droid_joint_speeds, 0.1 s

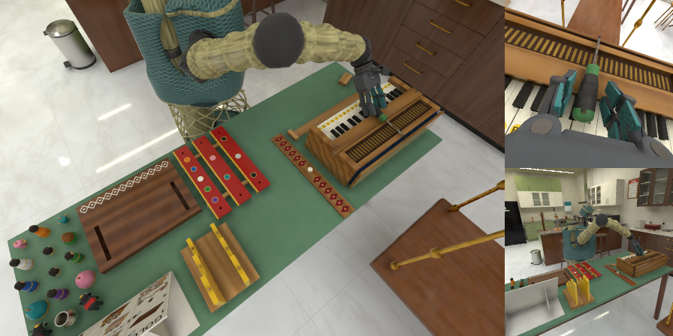R joints 134 32 43 114 73 77 118, 786 -231 162, 54 -47 -70, -66 -75 0, 52. Torso joints 456. Base. Camera 481 -998 890, -12 47 -87, 97 23 -1

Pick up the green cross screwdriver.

[-0.01, -0.20, -0.18, 0.22, -0.65, 0.26, 0.61, 0.53, 0.000, 0.000, 0.000, 0.00]
